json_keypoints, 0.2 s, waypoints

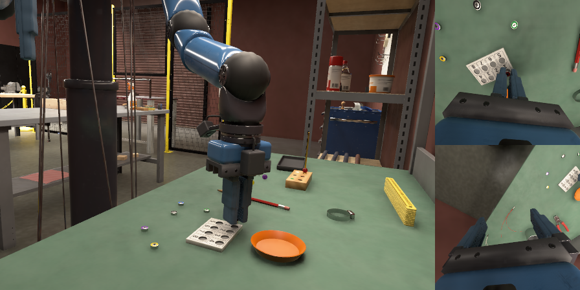R 631 -102 266, 0 0 -100, 0 100 0, 94. L 614 234 30, 0 0 -100, -17 98 0, 10. Camera 1045 28 229, -92 36 -17, 35 93 5
{"right": {"points": [630.8, -101.7, 385.6, 630.9, -158.7, 265.6, 630.9, -44.7, 265.6]}, "left": {"points": [613.9, 234.8, 149.7, 611.3, 249.3, 29.7, 616.6, 219.3, 29.8]}}

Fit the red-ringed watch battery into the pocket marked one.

{"right": {"points": [630.4, -102.0, 385.7, 630.6, -159.0, 265.7, 630.6, -45.0, 265.8]}, "left": {"points": [613.6, 234.4, 147.8, 611.4, 247.9, 27.8, 616.2, 220.8, 27.9]}}
